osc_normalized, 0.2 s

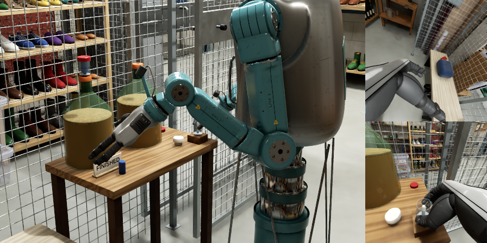R 392 -385 72, 51 36 -78, 57 -82 0, 32, tips 15 22 124, 21 69 126, 4 70 125. L 385 409 292, 78 -33 -53, -11 -91 41, 96, tips 15 12 123, 21 -106 124, 4 -106 125. Base. Camera -132 1377 705, 30 -90 -32, -95 -32 0

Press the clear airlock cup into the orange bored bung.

[-0.001, 0.000, 0.081, 0.000, 0.000, 0.000, 0.65, 0.000, 0.006, -0.001, 0.003, -0.013, -0.004, 0.000, -0.007, -0.003, 0.000, 0.000, 0.000, 0.000, 0.000, 0.000, -1.00, 0.000, 0.000, 0.000, 0.000, 0.000, 0.000, 0.000, 0.000, 0.000, 0.000, 0.000, 0.000]
